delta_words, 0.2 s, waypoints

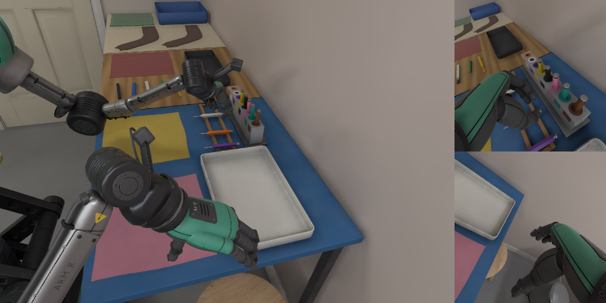R -6 419 253, 0 100 0, 98 0 17, 96, tips 15 -12 123, 21 106 124, 4 106 125, -13 107 122, -28 104 102. L 26 474 746, 44 89 6, 11 1 -99, 18, tips 15 -30 125, 24 -64 125, 7 -63 125, -10 -40 66, -21 -39 60. Base. Camera 1349, 3 64 76, 100 -5 0

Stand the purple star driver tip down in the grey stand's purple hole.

R right 0t500500500 L left 4 down 19 near 26 ccw 2 tipleft 15 open 1t499499500i500500500m499499500r500500500l500499499 B500500500
